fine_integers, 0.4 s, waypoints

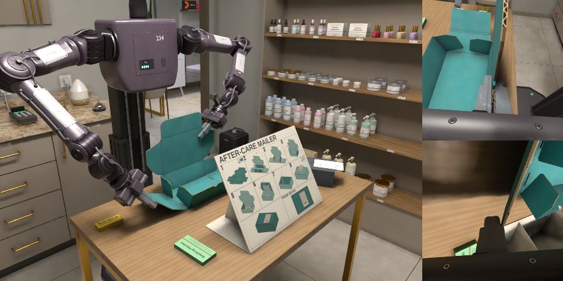R 436 -240 875, 29 59 -75, -29 80 52, 0. L 291 98 991, 0 -81 -59, -100 0 1, 3. Base. Camera 1246 -743 1454, -68 64 -36, 69 73 0
43601,-24028,87541,-2710,26243,8394,0,29051,9794,99060,16587,-16428,8376,261,0,0,0

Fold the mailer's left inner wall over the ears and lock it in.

44698,-20808,90172,-3031,23907,10220,4880,29110,9614,98929,16584,-16407,8331,0,-3,-6,-2
